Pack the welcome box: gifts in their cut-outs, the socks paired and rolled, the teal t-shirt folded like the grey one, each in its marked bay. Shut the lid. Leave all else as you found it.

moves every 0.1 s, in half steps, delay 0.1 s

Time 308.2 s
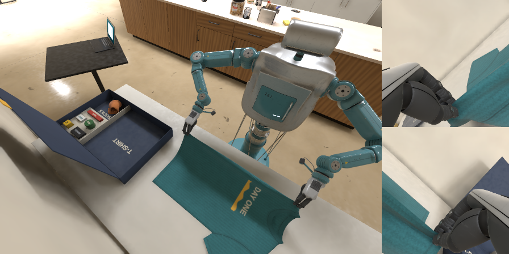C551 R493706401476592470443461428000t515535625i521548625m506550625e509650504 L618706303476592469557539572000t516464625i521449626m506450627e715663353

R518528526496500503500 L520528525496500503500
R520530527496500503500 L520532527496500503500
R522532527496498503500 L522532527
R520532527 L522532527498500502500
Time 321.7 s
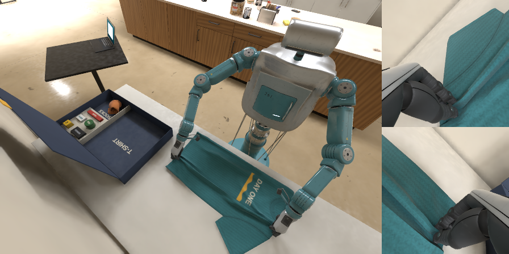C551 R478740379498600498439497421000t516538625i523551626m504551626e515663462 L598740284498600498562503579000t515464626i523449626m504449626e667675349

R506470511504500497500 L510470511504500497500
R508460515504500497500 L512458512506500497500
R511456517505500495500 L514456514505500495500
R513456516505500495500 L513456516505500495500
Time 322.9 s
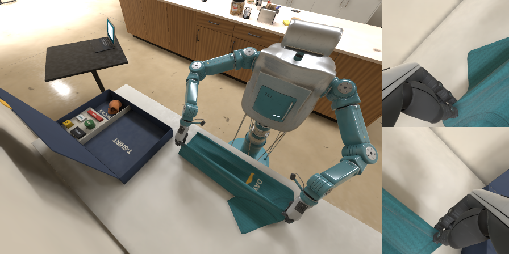C551 R486716391505600507438509422000t516539625i523551626m504551626e507651477 L608716295505600506562492578000t515464626i523449626m504449626e684667345

R518464526 L518462526
R518466526504500497500 L520464523504500497500
R518468522504500497500 L518468522504500497500
R515472518504500497500 L515472518504500497500
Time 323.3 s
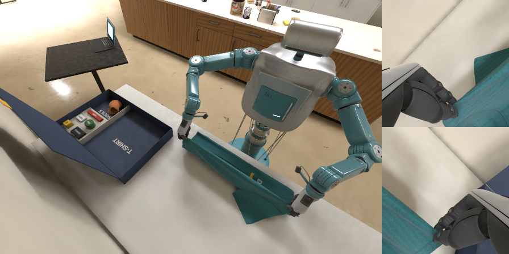C551 R489710396507599509439511422000t516539625i523551626m504551626e506647483 L611710300507599509561489578000t515464626i523449626m504449626e689664344

R510480515504500497500 L512480514
R508486511 L509486509
R503492506 L505492505502500500500
hold
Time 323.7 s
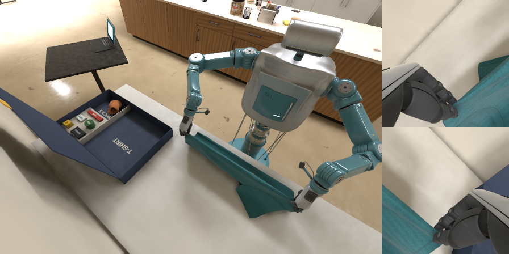C551 R492705400508599511439513422000t516539625i523551626m504551626e506645486 L614705303508599510561487578000t515464626i523449626m504449626e692662344

hold
hold
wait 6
R505494505 L503494506
R510484511502500498500 L508486511502500498500
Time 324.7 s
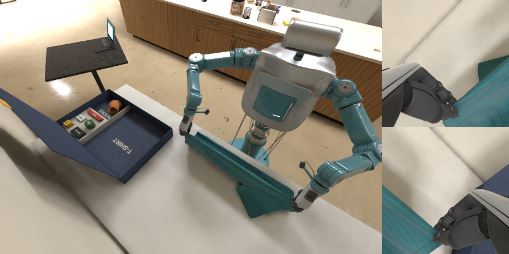C551 R492705400508599511439514422000t516539625i523551626m504551626e506645486 L614704303508599511561486578000t515464626i523449626m504449626e692662344

R513474518 L515476516
R516470522504500497500 L519468521504500497500
R516466526504500497500 L520466525
R518466526504500497500 L520466523504500497500
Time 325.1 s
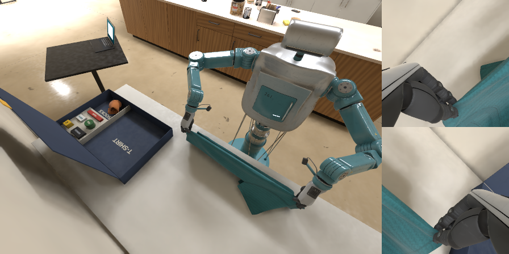C551 R495700403510599512439516422000t516539625i523551626m504551626e506643489 L617700306510599512561485578000t515464626i523449626m504449626e695660344

R518466526504500497500 L520468523504500497500
R518466524504500497500 L520468523504500497500
R518468526504500497500 L520468525504500497500
R520470527504500497500 L520468525504500497500
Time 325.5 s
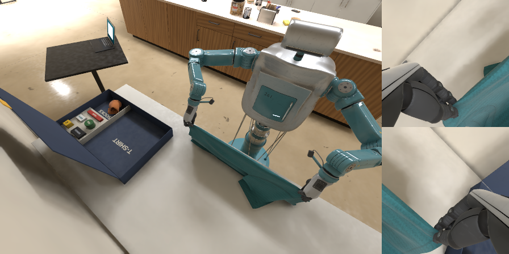C551 R499693408511598514439518423000t516539625i523551626m504551626e506640494 L621693312511598514561482577000t515464626i523449626m504449626e699657344

R520470527504500497500 L520470525504500497500
R520470525504500497500 L520470527504500497500
R520470527504500497500 L520470527504500497500
R520472527504500497500 L522472527504500497500
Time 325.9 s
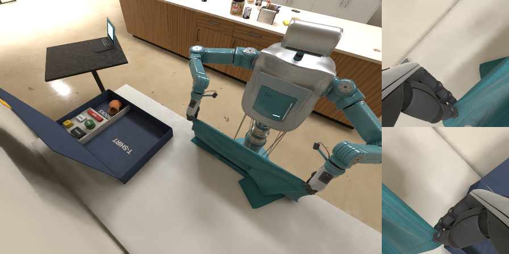C551 R503686414513598517440521423000t516539625i523551626m504551626e506638498 L625686317513598516560480577000t515464626i523449626m504449626e703654344

R520474525 L520474523504500497500
R517478520502498498500 L515478520504500497500
R511482517502500498500 L513482516
R508488511502500498500 L510488511
